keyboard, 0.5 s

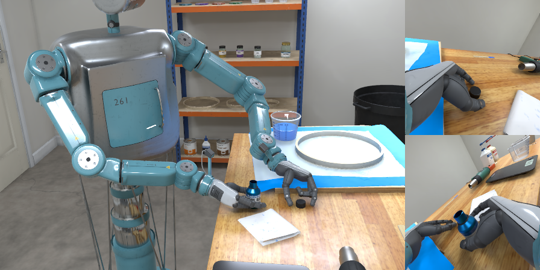R 133 632 1072, 91 33 24, 23 8 -97, 40, tips 10 7 124, 19 83 125, 5 40 64. L 263 647 1072, -6 61 -79, -100 2 9, 30, tips 16 -15 124, 15 -78 126, 7 -43 74. Camera 660, -1 37 93, 100 4 0

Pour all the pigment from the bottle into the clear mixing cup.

R> a5 r2 w6 x1 index 1 0 0 L> a2 r13 w3
